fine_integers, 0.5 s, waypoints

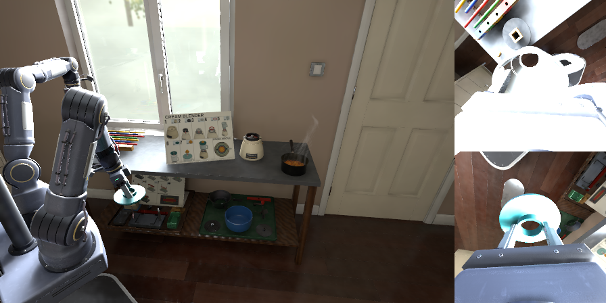R 342 -34 149, 23 -12 -97, 46 89 0, 55. L 414 498 367, 0 0 -100, -9 -100 0, 80. Base. Camera -31 -917 811, 66 58 -48, 66 -75 0
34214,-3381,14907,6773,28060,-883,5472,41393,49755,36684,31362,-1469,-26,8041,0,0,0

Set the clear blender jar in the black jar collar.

34208,-3399,14928,6771,28059,-880,4473,41387,49749,36786,31352,-1468,-21,8376,-1051,-1408,87
